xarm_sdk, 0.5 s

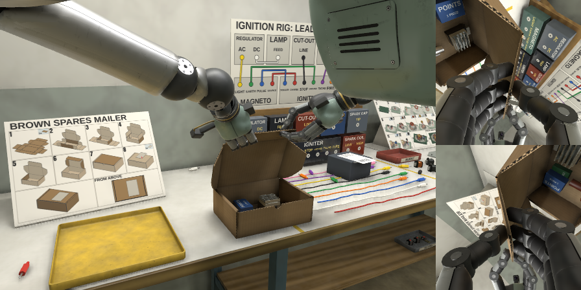R 435 -61 246, 59 58 -56, -69 0 -72, 0, tips 0 -8 145, 23 6 145, 0 7 147, -23 9 147. L 437 75 245, 59 -58 -56, 68 -1 73, 0, tips 0 11 145, 23 -3 146, 0 -4 147, -23 -6 147. Base. Camera -224 429 416, 89 -38 -25, -40 -92 -1
right.set_servo_cartesian([435.4, -60.5, 246.1, -128.0, 23.5, -62.7])
right.set_gripper_position(0)
right.move_thumb(0.0, -8.2, 144.8)
right.move_index(23.0, 5.6, 145.3)
right.move_middle(0.0, 6.9, 146.6)
right.move_ring(-23.0, 8.8, 146.8)
left.set_servo_cartesian([436.5, 75.4, 244.6, 127.4, 23.0, 62.2])
left.set_gripper_position(0)
left.move_thumb(0.0, 10.7, 144.7)
left.move_index(23.0, -2.6, 145.8)
left.move_middle(0.0, -4.4, 146.5)
left.move_ring(-23.0, -6.4, 146.7)
base.move(0.0, 0.0, 0.0)

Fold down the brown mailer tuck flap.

right.set_servo_cartesian([426.9, -61.2, 219.4, -104.8, 10.3, -56.5])
right.set_gripper_position(3)
right.move_thumb(0.0, 9.3, 136.0)
right.move_index(23.0, 0.8, 143.1)
right.move_middle(0.0, -2.2, 142.9)
right.move_ring(-23.0, -1.8, 142.1)
left.set_servo_cartesian([427.0, 75.3, 216.8, 104.3, 9.6, 55.7])
left.move_thumb(0.0, -5.4, 136.7)
left.move_index(23.0, 3.0, 143.0)
left.move_middle(0.0, 5.1, 142.3)
left.move_ring(-23.0, 5.8, 141.6)
base.move(-0.1, 0.0, 0.0)
